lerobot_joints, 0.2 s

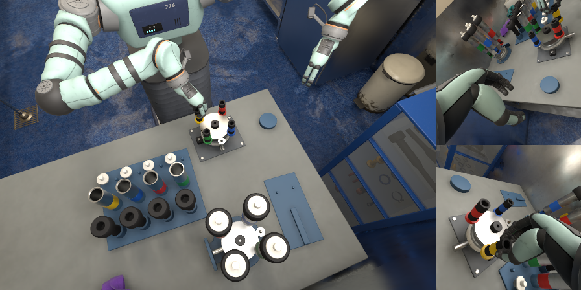R joints 94 43 -66 123 88 -102 106, 457 10 933, 0 -1 -100, 91 42 0, 14, tips 13 25 105, 21 52 105, 5 51 106. L joints 70 103 -49 104 139 -69 -7, 502 358 1002, 0 0 -100, -71 71 0, 43, tips 13 -11 104, 20 -67 105, 5 -67 105. Torso joints 169. Base. Camera 878 -62 1578, -40 13 -91, 35 94 -2
{"right_j1.pos": 93.9, "right_j2.pos": 43.1, "right_j3.pos": -66.1, "right_j4.pos": 122.8, "right_j5.pos": 87.7, "right_j6.pos": -102.2, "right_j7.pos": 106.4, "right_grip.pos": 17, "right_thumb_x.pos": 12.6, "right_thumb_y.pos": 25.0, "right_thumb_z.pos": 104.6, "right_index_x.pos": 20.6, "right_index_y.pos": 51.9, "right_index_z.pos": 105.0, "right_middle_x.pos": 4.9, "right_middle_y.pos": 51.0, "right_middle_z.pos": 105.9, "left_j1.pos": 69.7, "left_j2.pos": 102.5, "left_j3.pos": -48.9, "left_j4.pos": 104.1, "left_j5.pos": 139.5, "left_j6.pos": -68.6, "left_j7.pos": -7.3, "left_grip.pos": 54, "left_thumb_x.pos": 13.0, "left_thumb_y.pos": -11.2, "left_thumb_z.pos": 104.1, "left_index_x.pos": 20.4, "left_index_y.pos": -67.4, "left_index_z.pos": 105.2, "left_middle_x.pos": 5.3, "left_middle_y.pos": -67.2, "left_middle_z.pos": 105.2, "t1.pos": 169.2, "forward.pos": 0.0, "left.pos": 0.0, "turn_left.pos": 0.0}

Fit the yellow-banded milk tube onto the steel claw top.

{"right_j1.pos": 93.4, "right_j2.pos": 42.9, "right_j3.pos": -66.3, "right_j4.pos": 122.8, "right_j5.pos": 87.0, "right_j6.pos": -102.0, "right_j7.pos": 106.3, "right_grip.pos": 0, "right_thumb_x.pos": 13.0, "right_thumb_y.pos": 36.2, "right_thumb_z.pos": 101.6, "right_index_x.pos": 19.6, "right_index_y.pos": 46.9, "right_index_z.pos": 103.3, "right_middle_x.pos": 4.7, "right_middle_y.pos": 43.6, "right_middle_z.pos": 103.0, "left_j1.pos": 69.7, "left_j2.pos": 102.5, "left_j3.pos": -48.9, "left_j4.pos": 104.0, "left_j5.pos": 139.5, "left_j6.pos": -68.6, "left_j7.pos": -7.3, "left_grip.pos": 54, "left_thumb_x.pos": 13.4, "left_thumb_y.pos": -11.2, "left_thumb_z.pos": 104.1, "left_index_x.pos": 20.4, "left_index_y.pos": -67.5, "left_index_z.pos": 105.1, "left_middle_x.pos": 5.2, "left_middle_y.pos": -66.9, "left_middle_z.pos": 105.2, "t1.pos": 169.3, "forward.pos": -0.2, "left.pos": 0.0, "turn_left.pos": 0.0}
